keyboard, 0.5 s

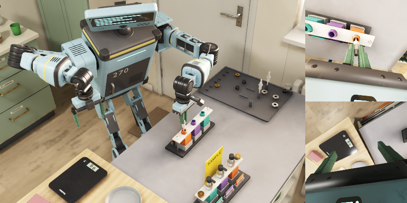R -332 1038 1185, 0 100 0, 83 0 55, 110. L 78 1175 1297, 0 100 -1, -63 -1 -77, 12. Base. Camera 1362, -4 63 78, 100 6 0

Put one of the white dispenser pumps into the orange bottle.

L> f32 x12
